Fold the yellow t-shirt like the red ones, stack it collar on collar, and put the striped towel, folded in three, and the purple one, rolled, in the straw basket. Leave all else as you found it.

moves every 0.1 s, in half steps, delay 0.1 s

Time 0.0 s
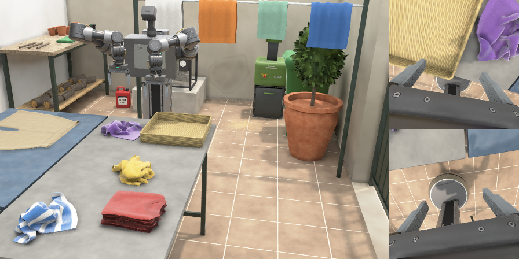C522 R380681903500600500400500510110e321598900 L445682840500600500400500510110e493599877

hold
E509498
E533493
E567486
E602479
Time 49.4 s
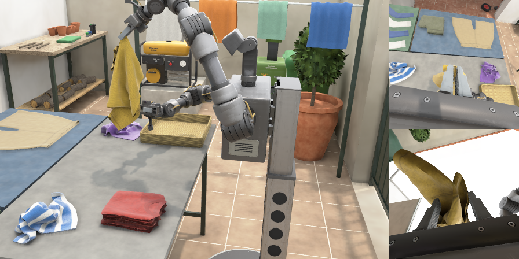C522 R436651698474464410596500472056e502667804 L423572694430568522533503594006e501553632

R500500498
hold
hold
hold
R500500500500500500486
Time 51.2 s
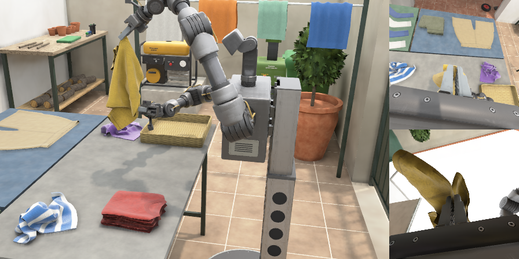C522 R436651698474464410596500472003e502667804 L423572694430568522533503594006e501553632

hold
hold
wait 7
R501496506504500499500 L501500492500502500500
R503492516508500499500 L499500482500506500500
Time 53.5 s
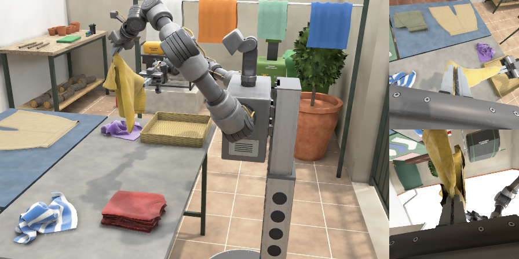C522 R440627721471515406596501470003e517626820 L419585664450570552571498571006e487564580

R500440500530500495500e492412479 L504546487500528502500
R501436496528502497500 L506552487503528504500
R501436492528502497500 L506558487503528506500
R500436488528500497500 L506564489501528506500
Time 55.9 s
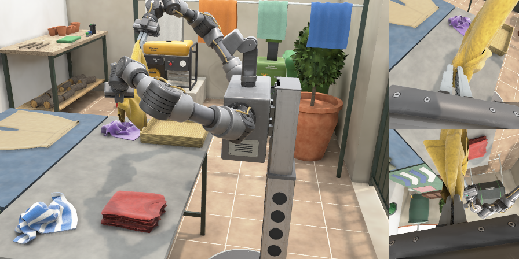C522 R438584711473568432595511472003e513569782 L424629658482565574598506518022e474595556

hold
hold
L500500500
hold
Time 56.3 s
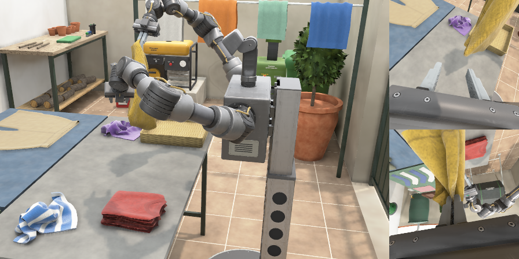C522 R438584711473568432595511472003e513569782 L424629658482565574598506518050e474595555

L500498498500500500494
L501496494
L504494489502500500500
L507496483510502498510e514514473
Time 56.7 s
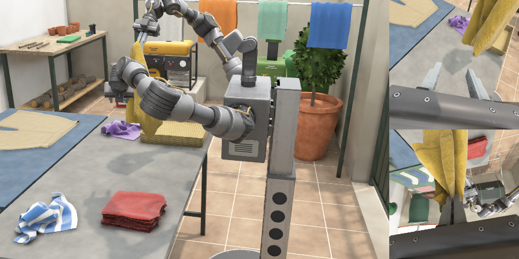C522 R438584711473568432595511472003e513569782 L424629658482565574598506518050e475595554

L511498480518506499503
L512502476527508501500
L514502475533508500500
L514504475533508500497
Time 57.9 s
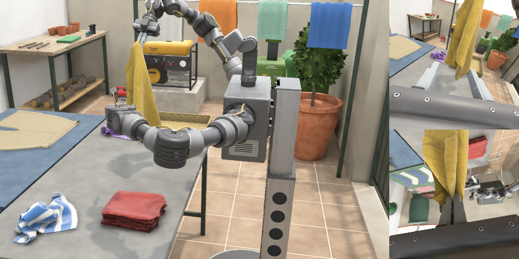C522 R438584711473568432595511472003e513569782 L431633647495511599600500505059e485628533

L504506501510502500500
hold
hold
hold
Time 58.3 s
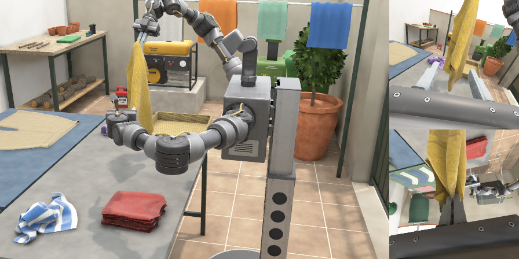C522 R438584711473568432595511472003e513569782 L432634647497505600600500503059e485630533

hold
hold
hold
hold
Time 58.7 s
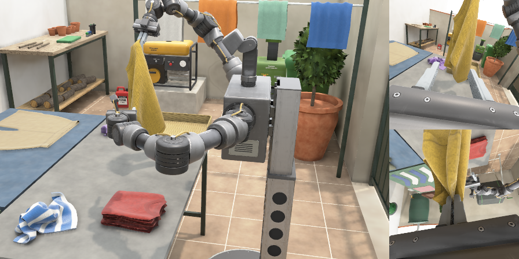C522 R438584711473568432595511472003e513569782 L432634647497505600600500503059e485630533

hold
hold
hold
hold
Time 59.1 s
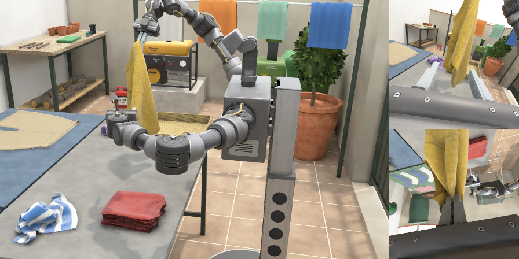C522 R438584711473568432595511472003e513569782 L432634647497505600600500503059e485630533

hold
hold
hold
hold
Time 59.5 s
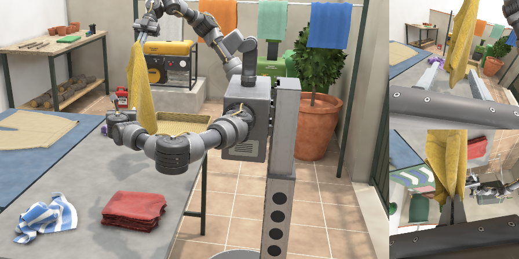C522 R438584711473568432595511472003e513569782 L432634647497505600600500503059e485630533

hold
hold
hold
hold
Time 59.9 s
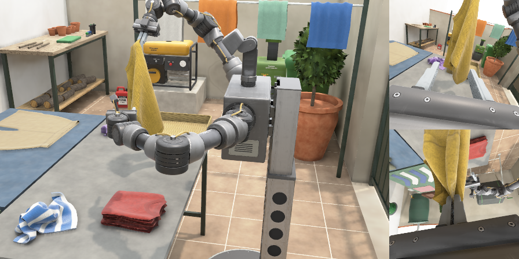C522 R438584711473568432595511472003e513569782 L432634647497505600600500503059e485630533

hold
hold
hold
hold
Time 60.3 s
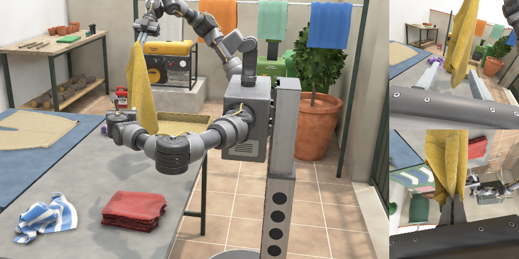C522 R438584711473568432595511472003e513569782 L432634647497505600600500503059e485630533

hold
hold
hold
hold
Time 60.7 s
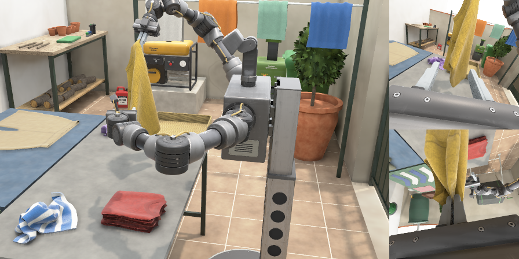C522 R438584711473568432595511472003e513569782 L432634647497505600600500503059e485630533

hold
hold
hold
hold
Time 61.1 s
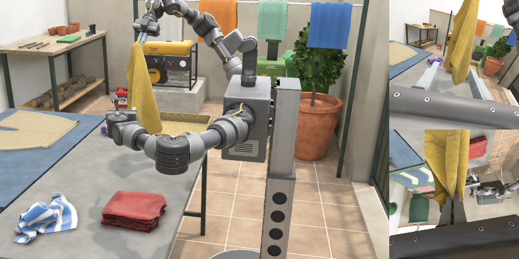C522 R438584711473568432595511472003e513569782 L432634647497505600600500503059e485630533

hold
hold
hold
hold
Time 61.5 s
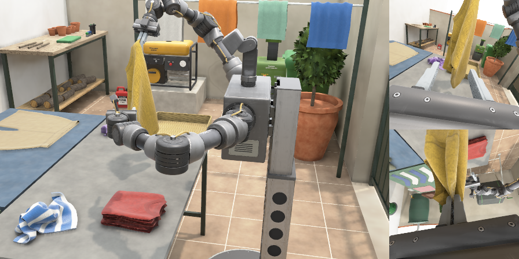C522 R438584711473568432595511472003e513569782 L432634647497505600600500503059e485630533

hold
hold
hold
hold
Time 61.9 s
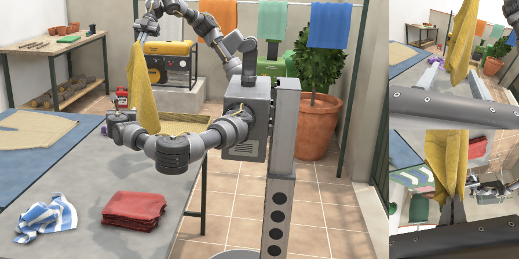C522 R438584711473568432595511472003e513569782 L432634647497505600600500503059e485630533

hold
hold
hold
hold
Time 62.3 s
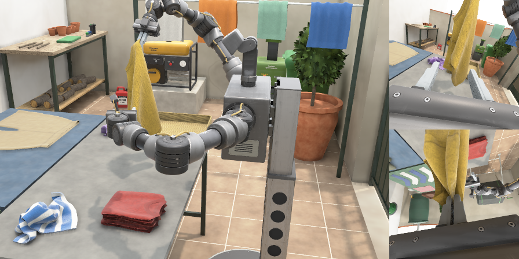C522 R438584711473568432595511472003e513569782 L432634647497505600600500503059e485630533

hold
hold
hold
hold
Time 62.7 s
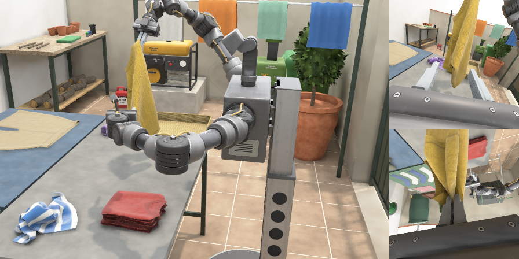C522 R438584711473568432595511472003e513569782 L432634647497505600600500503059e485630533

hold
hold
hold
hold
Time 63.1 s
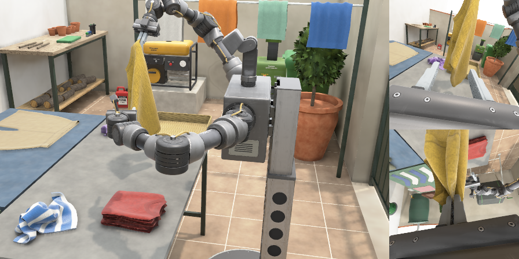C522 R438584711473568432595511472003e513569782 L432634647497505600600500503059e485630533

hold
hold
hold
hold
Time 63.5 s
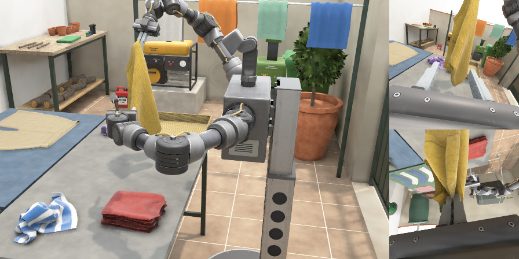C522 R438584711473568432595511472003e513569782 L432634647497505600600500503059e485630533

hold
hold
hold
hold
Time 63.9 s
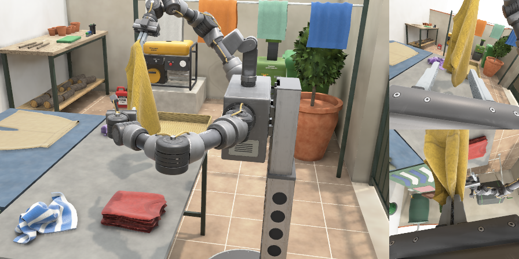C522 R438584711473568432595511472003e513569782 L432634647497505600600500503059e485630533

hold
hold
hold
hold
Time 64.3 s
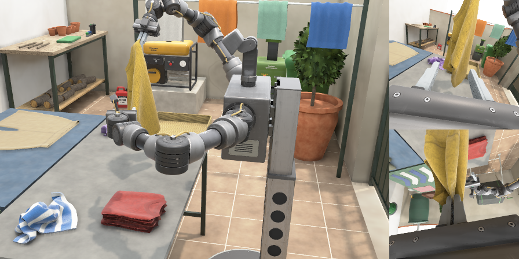C522 R438584711473568432595511472003e513569782 L432634647497505600600500503059e485630533

hold
hold
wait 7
R500500500500498502500
R502500500502494502500 L500500500500502500500
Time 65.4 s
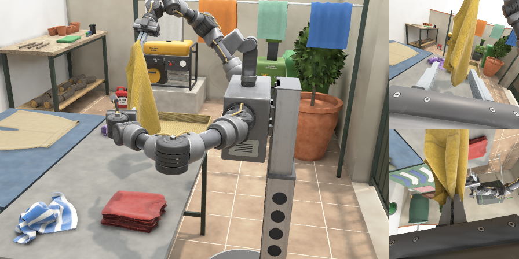C522 R438584711473568432596511472003e513569782 L432634647497505600600500503059e485630533

R502500500505488503500
R500498498507482505500 L500502500498502500500
R499500496509478506500
R499502496512476508500 L500502500498502500500
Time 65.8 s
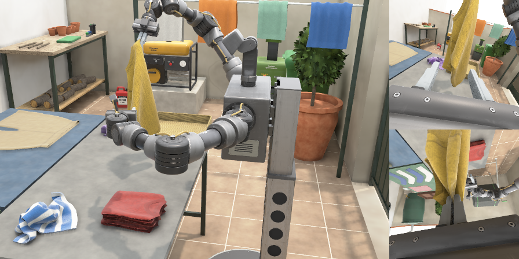C522 R438584711478570432597514482003e512567778 L432634647498506600600500502059e484630533

R499504496512476508500
R499504496510474508500 L500504502498502500500
R501506496510474508500 L500506502498502500500
R500508498512474508500 L500506502498502500500
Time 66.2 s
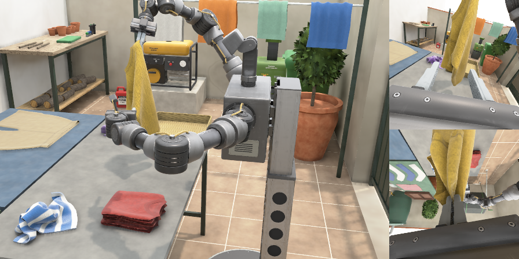C522 R438585710485574434598521501003e512563771 L432635647499507600600500501059e483629534

R500508498512474508500 L500506502498502500500
R499508496510474508500 L500506502498502500500
R499510496510474508500 L500508502498502500500e495494505
R499510496510476508500 L500508502498502500500e495494505
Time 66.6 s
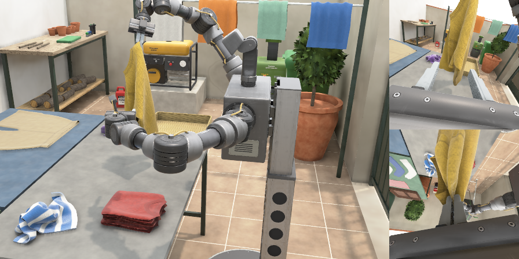C522 R438587710493578438594526521003e510562764 L432637647501508600600500499059e483629534

R501512496512476508500 L498508502498502500500e495496505
R501512496512474508500 L498510502498502500500
R499514494512474508500 L500510502498502500500
R499514494509474506500 L501512504
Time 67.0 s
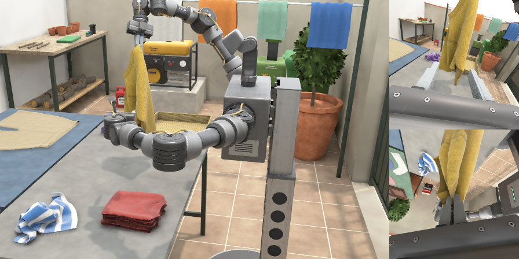C522 R438589709499583444587529540003e509561758 L432638648502510600600500498059e482629535

R499516496509474506500 L499512504498502500500
R500516498510474508500 L499512504
R500516498510474508500 L499512504498502498500
R501516496512474508500 L501514504498504498500
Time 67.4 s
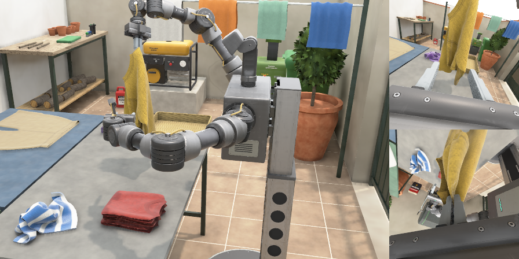C522 R438593708504586450576530557003e508561753 L431641648503511599600500496059e481629536

R499518494512476508500 L501516504
R499518494510478508500 L499518506
R499524494505484505500 L500520510
R501528496 L500524514
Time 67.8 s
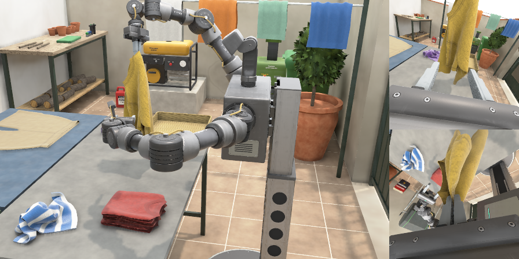C522 R437597706507590457564529572003e507560749 L431645649505512599600500495059e479630537

R500538498 L502534522
R499544496500500500500 L501544528
R499554494 L500550533
R499558494 L502554534e476514523
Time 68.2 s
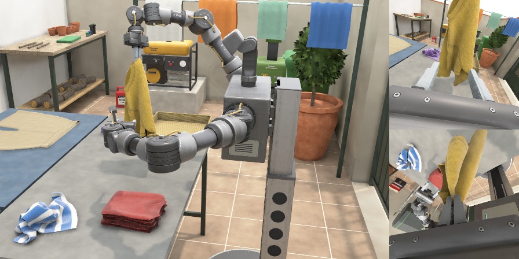C522 R437605706507590458562529573003e506562752 L431652654505512599600500495059e475634540

R499554496 L502552534498500500500
R499546496 L504546532
R502532498 L502532522
R502522498 L500520512
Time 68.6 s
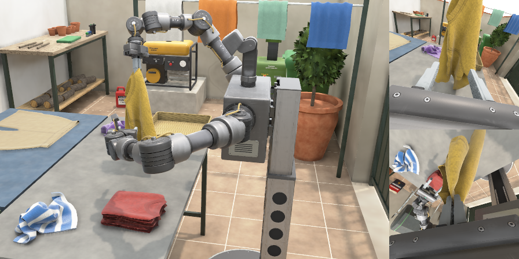C522 R437616704508590458562529573003e505563755 L432663661506512599600500494059e471637545

L501510504
hold
hold
hold
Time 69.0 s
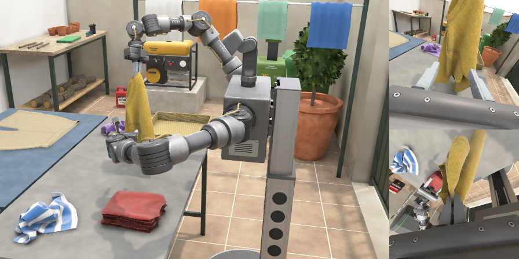C522 R437618704507590458562529573003e505564755 L432665662505512599600500495059e470637545

hold
hold
hold
hold
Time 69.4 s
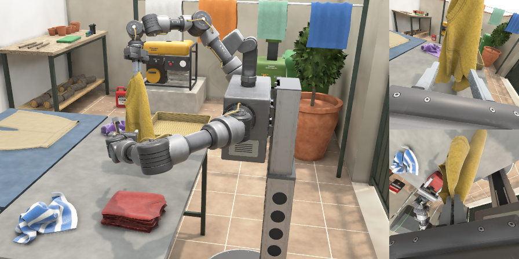C522 R437618704507590458562529573003e505564755 L432664662505512599600500495059e470637545

hold
hold
R500500500
hold
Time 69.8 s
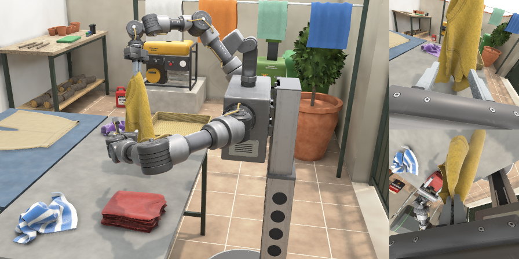C522 R437618704507590458562529573003e505564755 L432664662505512599600500495059e470637545

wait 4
L497498507500502500500
L492496514502504500497
L486494525502508500500
L482492534500510500500
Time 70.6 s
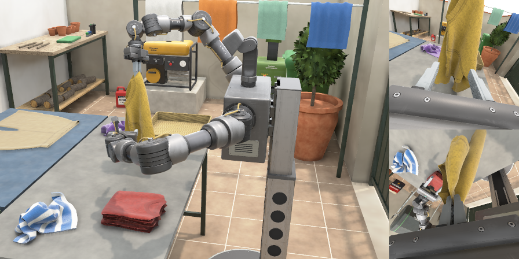C522 R437618704507590458562529573003e505564755 L431664664507512599600500493058e468638548

L479490542500512500495
L478490549502514500491
L481492552502516500500
L485492553502516500496
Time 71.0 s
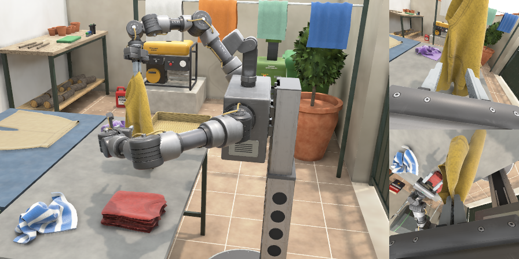C522 R437618704507590458562529573003e505564755 L426662673517511598599500483047e460638559

L493494552502516500500
L499498551502514500500
L503498550500510500500e476500549
L507500552500506500500e479498544
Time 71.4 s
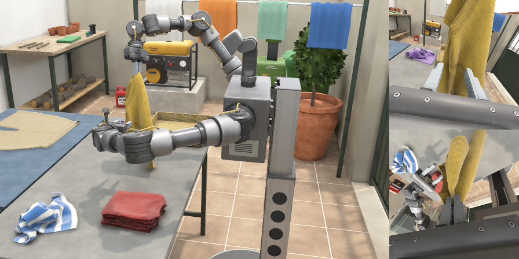C522 R437618704507590458562529573003e504563756 L425661683528510596596500472043e454639570

L511502551e484500537
L515506550e487504531
L514502544e489500530
L515506538
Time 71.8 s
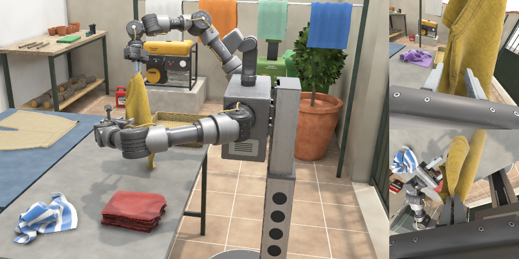C522 R437618704507590458562529573003e504563756 L427662694530510595596500470043e451639578

L511502527
L509502517
hold
hold
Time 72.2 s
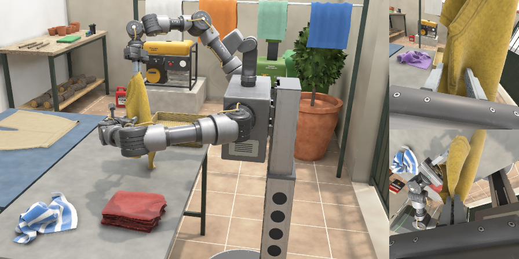C522 R437618704507590458562529573003e505564755 L429663699529510595596500470043e450640580

hold
L500500500500500500488
hold
hold
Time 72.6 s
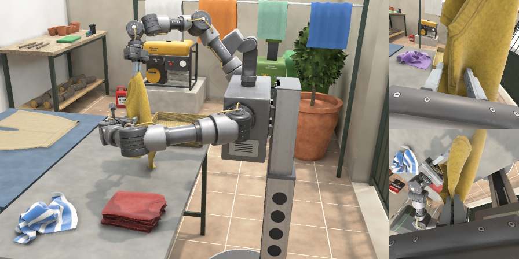C522 R437618704507590458562529573003e505564756 L429663699529510595596500471043e450640580

hold
hold
hold
L500500500500500500490
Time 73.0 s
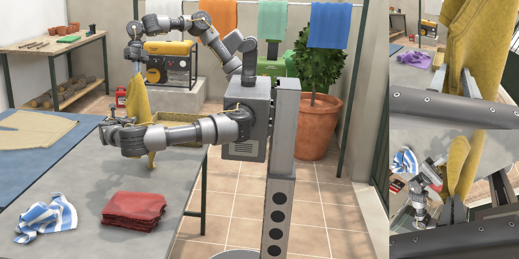C522 R437618704507590458562529573003e505564756 L429663699529510595596500471031e450640580

hold
hold
hold
hold
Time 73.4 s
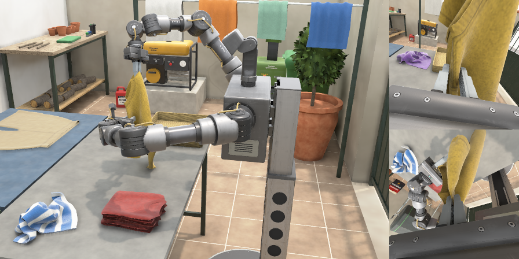C522 R437618704507590458562529573003e505564756 L429663699529510595596500471021e450640580

hold
hold
hold
hold
